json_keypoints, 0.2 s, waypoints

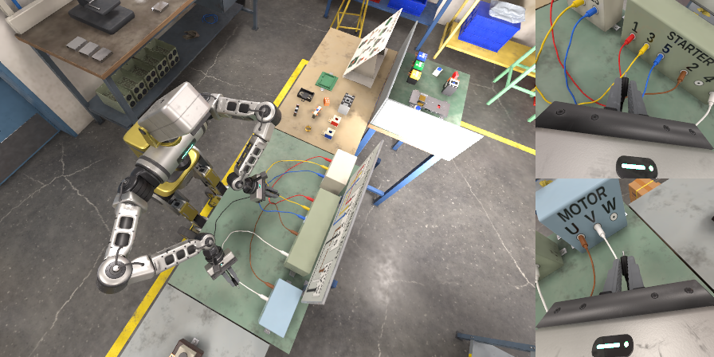R 495 -317 92, 73 -30 -62, -38 -92 0, 12. L 472 77 113, 70 37 -61, 47 -88 0, 13. Base. Camera 589 -338 1154, -16 40 -90, 89 46 5
{"right": {"points": [407.7, -280.3, 166.1, 501.1, -301.8, 92.2, 488.8, -331.4, 92.1]}, "left": {"points": [388.6, 32.6, 187.1, 479.9, 62.3, 113.3, 464.7, 91.1, 113.3]}, "base": [0.0, 0.0, 0.000]}

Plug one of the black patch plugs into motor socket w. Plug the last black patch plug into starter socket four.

{"right": {"points": [428.0, -307.1, 164.1, 522.1, -321.1, 90.2, 517.0, -340.6, 90.2]}, "left": {"points": [403.8, 3.4, 182.1, 496.8, 23.6, 108.3, 490.5, 42.7, 108.3]}, "base": [0.1, 0.0, 0.000]}
